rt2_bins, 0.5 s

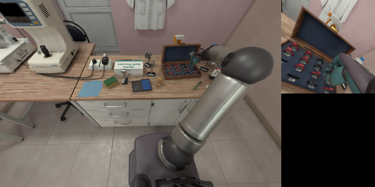R 636 -278 89, 9 0 -100, 99 -9 9, 2, tips 15 35 124, 16 59 126, 6 43 74, -10 40 66, -21 39 60. Base. Head -3 54. Camera 14 149 606, 58 -3 -81, -5 -100 0

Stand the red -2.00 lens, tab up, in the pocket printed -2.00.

0 128 135 120 128 128 129 251 128 128 128 128 128 128 128 128 128 128 128 128 128 128 128 128 128 128 128 128
